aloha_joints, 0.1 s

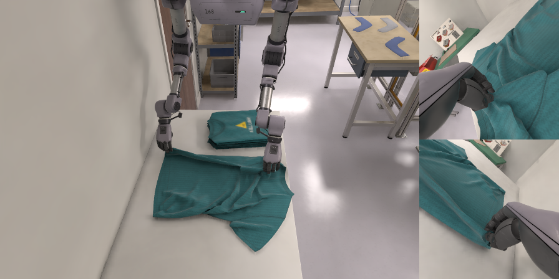R joints -27 6 81 32 -20 -34, 225 -288 864, 0 0 -100, 98 21 0, 0, tips 13 48 120, 21 56 125, 5 59 125, -11 52 122, -29 52 109. L joints -21 -5 74 -4 -16 -3, 280 222 866, 0 0 -100, -100 5 0, 0, tips 13 -45 122, 21 -58 125, 5 -58 126, -11 -52 121, -29 -53 109. Torso joints 781. Base. Camera 1183 217 1868, -71 -21 -67, -23 97 -6
[-0.362, -0.094, 1.291, -0.073, -0.288, -0.049, 0.00, 0.013, -0.045, 0.122, 0.021, -0.058, 0.125, 0.005, -0.058, 0.126, -0.011, -0.052, 0.121, -0.029, -0.053, 0.109, -0.475, 0.109, 1.420, 0.550, -0.344, -0.594, 0.00, 0.013, 0.048, 0.120, 0.021, 0.056, 0.125, 0.005, 0.059, 0.125, -0.011, 0.052, 0.122, -0.029, 0.052, 0.109, 0.781, 0.000, 0.000, 0.000]

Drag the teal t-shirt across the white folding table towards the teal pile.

[-0.365, -0.093, 1.302, -0.071, -0.295, -0.050, 0.00, 0.022, -0.080, 0.100, 0.019, -0.034, 0.114, 0.005, -0.045, 0.119, -0.011, -0.052, 0.121, -0.029, -0.052, 0.109, -0.480, 0.109, 1.430, 0.544, -0.348, -0.587, 0.00, 0.021, 0.079, 0.100, 0.019, 0.034, 0.114, 0.005, 0.045, 0.120, -0.011, 0.052, 0.122, -0.029, 0.053, 0.109, 0.756, 0.000, 0.000, 0.000]
